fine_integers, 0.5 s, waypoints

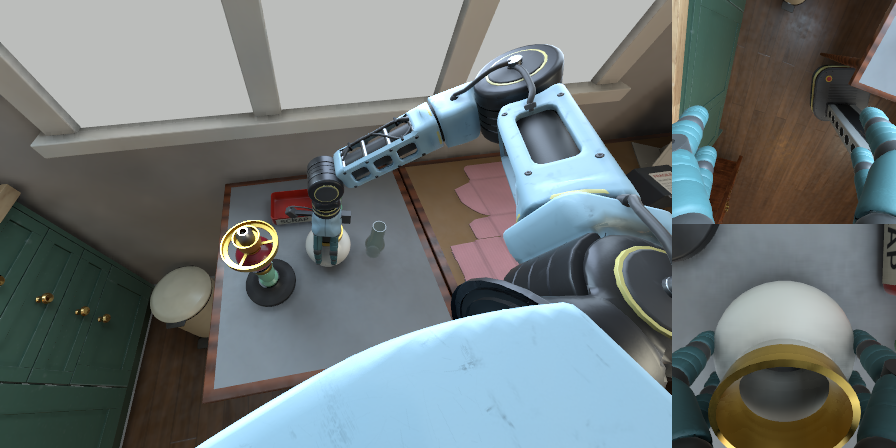R 416 -173 54, 0 -1 -100, 84 -54 0, 97, tips 19 -57 131, 19 56 132, -19 56 131, -19 -56 132. L 299 457 461, 0 0 -100, 0 -100 0, 112, tips 19 66 131, 19 -66 131, -19 -66 131, -19 66 131. Base. Head -28 56. Camera 116 -33 621, 49 -27 -83, -47 -88 0
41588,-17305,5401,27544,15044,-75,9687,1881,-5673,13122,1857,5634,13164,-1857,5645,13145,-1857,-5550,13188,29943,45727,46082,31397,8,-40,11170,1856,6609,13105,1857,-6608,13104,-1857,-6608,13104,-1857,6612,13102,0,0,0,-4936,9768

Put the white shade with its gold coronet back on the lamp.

41265,-14026,23744,27545,15053,-61,8201,1907,-4288,13292,1857,3367,13343,-1857,3379,13323,-1857,-3379,13350,29872,45717,46119,31405,10,-13,11170,1856,6609,13105,1857,-6608,13104,-1857,-6608,13104,-1857,6612,13102,9,5,1,-4906,9768
